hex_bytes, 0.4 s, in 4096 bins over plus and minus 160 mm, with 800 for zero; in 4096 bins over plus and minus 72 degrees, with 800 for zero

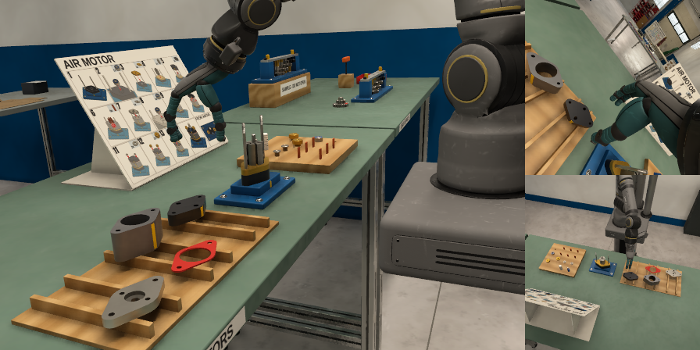R -110 161 761, 2 100 1, -94 2 33, 65, tips 13 0 105, 18 78 106, 3 78 105. Base. Camera 306, -2 29 96, 100 5 0

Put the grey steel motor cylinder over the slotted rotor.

CC68E39B280780885430A800800800800800800800800800800800800
